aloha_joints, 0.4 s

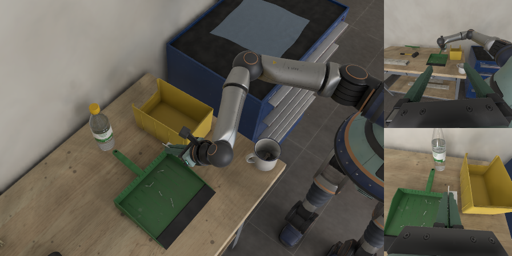R joints 102 63 -109 90 -130 101 112, 473 -553 1045, 4 -76 -65, -100 -5 -1, 2. L joints 50 26 -1 132 -79 86 6, 324 64 1272, 15 -96 -24, -98 -18 7, 80. Torso joints 382. Camera 885 -133 2046, -43 -35 -83, -64 77 1
[0.874, 0.462, -0.012, 2.307, -1.385, 1.505, 0.102, 1.00, 1.784, 1.094, -1.908, 1.568, -2.265, 1.763, 1.955, 0.02, 0.382]

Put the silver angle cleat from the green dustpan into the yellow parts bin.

[0.884, 0.462, -0.014, 2.304, -1.384, 1.506, 0.107, 1.00, 1.954, 1.449, -1.885, 1.732, -2.289, 1.700, 1.627, 0.00, 0.379]
